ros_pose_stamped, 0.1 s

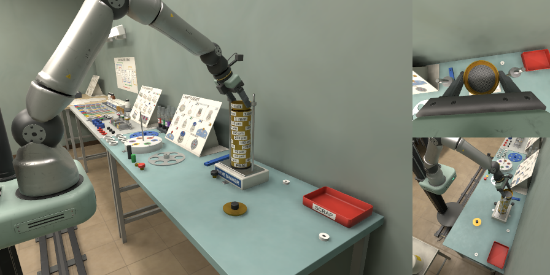R 712 0 319, 57 -3 -82, -6 -100 0, 79. Base. Camera 44 -810 500, 51 81 -29, 84 -54 -3
pose: {position: {x: 0.7123, y: -0.0001, z: 0.3190}, orientation: {x: 0.953, y: -0.027, z: 0.301, w: 0.008}}
gripper: {position: 0.0792}
base: {forward: 0.0000, left: 0.0000, turn_left: 0.000}

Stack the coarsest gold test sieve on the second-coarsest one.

pose: {position: {x: 0.7126, y: -0.0012, z: 0.3180}, orientation: {x: 0.953, y: -0.027, z: 0.301, w: 0.008}}
gripper: {position: 0.0692}
